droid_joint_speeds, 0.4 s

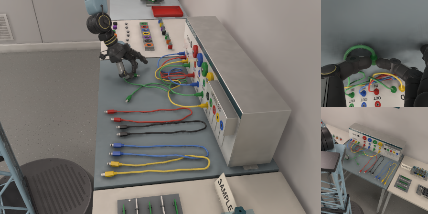R joints -34 82 -20 119 16 -32 -21, 567 -7 865, 40 -30 -86, 74 66 12, 8, tips 0 -18 160, 30 103 172, 0 14 161, -30 97 176. Torso joints 857. Camera 35 -1026 1566, 44 65 -62, 84 -54 3

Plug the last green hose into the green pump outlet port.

[0.00, 0.01, 0.00, -0.01, 0.00, 0.00, 0.00, 0.92, 0.000, -0.011, 0.002, 0.000, 0.003, 0.002, 0.000, 0.012, 0.003, 0.000, 0.000, 0.000, 0.000]
